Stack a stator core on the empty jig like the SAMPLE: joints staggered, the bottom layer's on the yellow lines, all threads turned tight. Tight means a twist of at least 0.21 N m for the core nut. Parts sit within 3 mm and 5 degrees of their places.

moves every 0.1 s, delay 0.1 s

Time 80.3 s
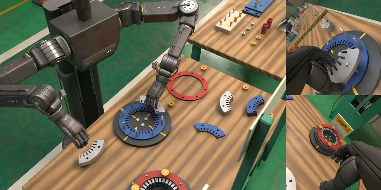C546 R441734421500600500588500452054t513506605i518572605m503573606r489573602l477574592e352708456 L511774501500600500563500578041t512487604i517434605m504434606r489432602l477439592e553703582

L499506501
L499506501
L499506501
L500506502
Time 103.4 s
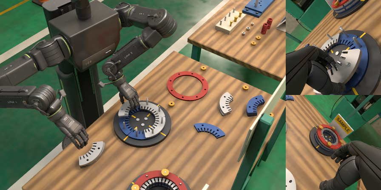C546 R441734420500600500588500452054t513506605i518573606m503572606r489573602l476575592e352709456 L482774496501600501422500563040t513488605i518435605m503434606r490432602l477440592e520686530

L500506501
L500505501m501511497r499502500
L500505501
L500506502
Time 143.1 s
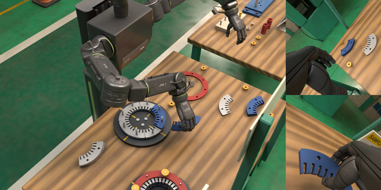C546 R546766462501600500545499411039t513514604i517566605m503566605r490564602l477569592e476697444 L609734568500600500442500581058t512496605i518426605m503426605r489425602l478427592e564710652

B499500499
B495502490
B488504474
B479508456
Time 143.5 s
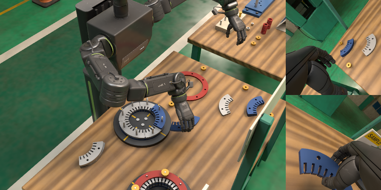C546 R544767462500600500544500410039t513514604i517566605m503566605r490564602l477569592e474696444 L609734566500600500443500582058t512496605i518426605m503426605r489425602l478427592e564710652

B472510443
R496496502 B468512435
B469512435
B472511441
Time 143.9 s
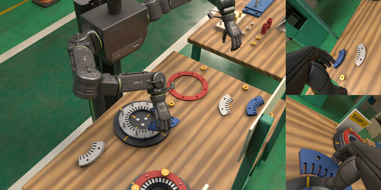C546 R518766461500600499528499404039t513514604i517566605m503566605r490564602l477569592e450696454 L600734554500600500458500591058t512496605i518426605m503426605r489425602l478427592e570710646

B477508452
B485505468
hold
hold
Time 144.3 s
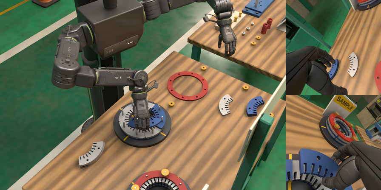C546 R501766463500600499516499401039t513514604i517566605m503566605r490564602l477569592e428696466 L593734545500600500469500595058t512496605i518426605m503426605r489425602l478427592e576709638

hold
hold
hold
hold
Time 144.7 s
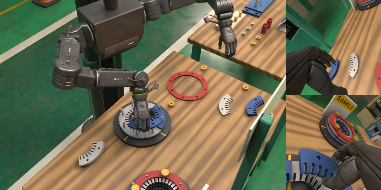C546 R502767462500600500516500401039t513514604i517566605m503566605r490564602l477569592e428696466 L593734544500600500469500595058t512496605i518426605m503426605r489425602l478427592e576710638

hold
hold
hold
R499499500
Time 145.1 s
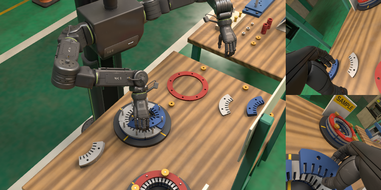C546 R501766463500600499516499401039t513514604i517566605m503566605r490564602l477569592e428696466 L593734544500600500469500595058t512496605i518426605m503426605r489425602l478427592e576710638

R498501501e503497501
R498502501e505495502
R498503501500501500500e505493502
R499504500e508493503
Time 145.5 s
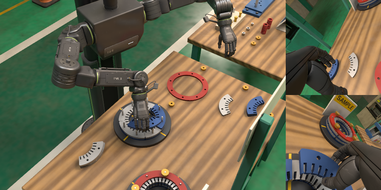C546 R501767463500600499516499401039t513514604i517566605m503566605r490564602l477569592e429696467 L593734545500600500469500595058t512496605i518426605m503426605r489425602l478427592e576709638

R499504500e508493503
R499504500e507493503
R498504500e505495502
R498505501e507493503
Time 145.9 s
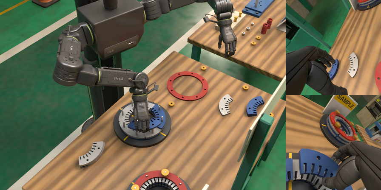C546 R501769463500600499515499401039t513514604i517566605m503566605r490564602l477569592e431693467 L593734545500600500469500595058t512496605i518426605m503426605r489425602l478427592e576710638

R498506501e506495502
R499506500e508494503
R499506500e508495503
R499505500e506497502
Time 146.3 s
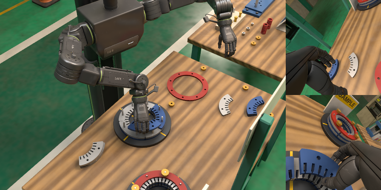C546 R501772463500600499516499401039t513514604i517566605m503566605r490564602l477569592e433692468 L593734545500600500469500595058t512496605i518426605m503426605r489425602l478427592e576710638

R498505501e505500501
R498505501e504502500
R498506500e504504500
R499506500e505505500
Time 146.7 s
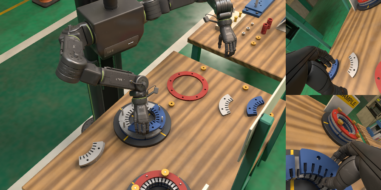C546 R501774463500600499515499401039t513514604i517566605m503566605r490564602l477569592e434691468 L593734545500600500469500595058t512496605i518426605m503426605r489425602l478427592e576709638

R499506500
R499506500
R499506500
R499506500
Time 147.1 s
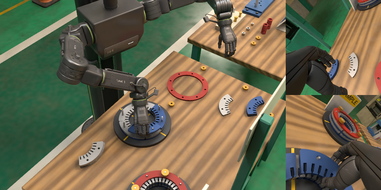C546 R501776463500600499515499401039t513514604i517565605m503565605r490564602l477569592e435692468 L593734545500600500469500595058t512496605i518426605m503426605r489425602l478427592e576710638

R499506500m501492499r500496499l500499500
R499506500
R499506500
R499506500
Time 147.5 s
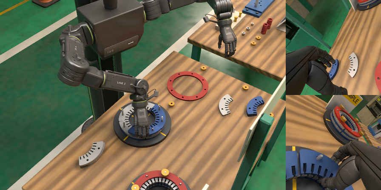C546 R501779463500600499515499401039t513514604i517565605m504565606r489563602l477569592e436694468 L593734545500600500469500595058t512496605i518426605m503426605r489425602l478427592e576710638

R499506500
R499505500
hold
hold
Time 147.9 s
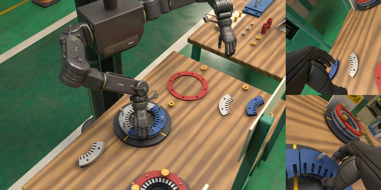C546 R501781463500600499515500401039t513514604i517565605m504565606r489563602l477568592e436696468 L593734545500600500469500595058t512496605i518426605m503426605r489425602l478427592e576709638

hold
Rt500526493i500486497l500499500 L499500500
R499500501t500513498i500493499m500496499r500498500 L504507495500498500500
Rt500499500i499500500m500500501r500501500l500501500 L512516489500494500500
Ri500501500m500501500l500502500 L527532476500488500500
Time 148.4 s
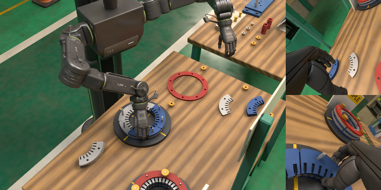C546 R501781462500600500515500401040t513513604i517565605m504565606r489563602l477568592e436696468 L593734544500600500469500595058t512496605i518426605m503426605r489425602l478427592e576709638

R499498500t500499500i500502500m500502500r500502500l500503500 L541545464500482500500
R499492500t500499500i500502500m500502499r500502500l500503500 L553556453500478500500
R499483500t500497500i500503500m500503500r500503500l500503500 L559560447500475499500
R498469500t500492500i500506500m500506500r500507500l501504500e492480504 L562562445500473499500e518501425
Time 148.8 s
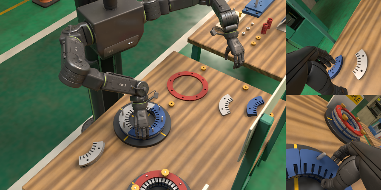C546 R501781463500600499515499401044t513511605i517568605m504568606r489566602l477571592e436696468 L605747534499600500454499589058t512496605i518426605m503426605r489425602l478427592e580708629

R496456500t500495500i500504500m500504500l501502500e486472506 L561562445500473498500e513506418
R490445497500497500500t500498500l500501500e474468507 L554561452499476498500e507513421
R480441494500493500500e458469507 L544559461499481498500
R463439487500486500500e432474508 L529549474499487498500
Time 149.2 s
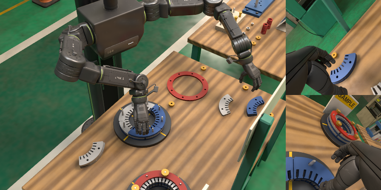C546 R501771462500600499516499401055t513505605i517573606m504572606r489572602l477575592e432688469 L622765519498600501433498574058t512496605i518426605m503426605r489425602l478427592e585709604

R447439481500480500500e408484512 L515537486
R433439476500474500500e390502519 L505521494499496498500
R425441473501471500500e383526526
R421450471500469500500
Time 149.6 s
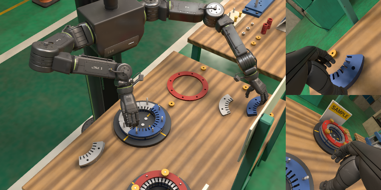C546 R487749457500600499534499406054t513506605i517573605m504572606r489572602l477575592e406681473 L632781510499600500423499564058t512496605i518426605m503426605r489425602l478427592e584715591

R421461470500469500500
R425476471500470500500
R431488474500472501500
R445496480500478501500
